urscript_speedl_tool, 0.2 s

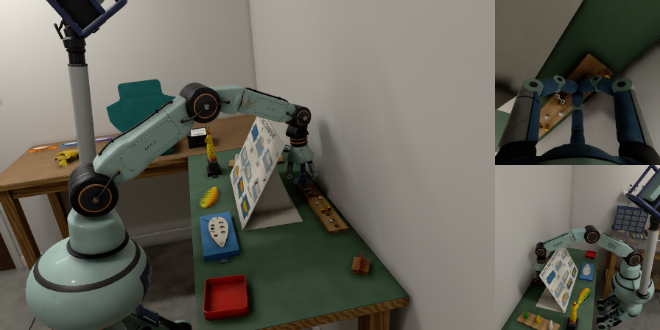R 143 589 1162, 5 100 1, 95 -5 30, 3, tips 0 -9 133, 9 5 133, -8 5 133. Base. Camera 625, -4 40 92, 99 10 0

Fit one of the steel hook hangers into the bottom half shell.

speedl(in_tool([-0.134, -0.028, -0.068, 0.09, 0.06, -0.50]), a=5)
rq_move(255)
set_thumb([0.000, 0.000, 0.000])
set_index([0.000, 0.000, 0.000])
set_middle([0.000, 0.000, 0.000])
set_base([0.000, 0.000, 0.00])
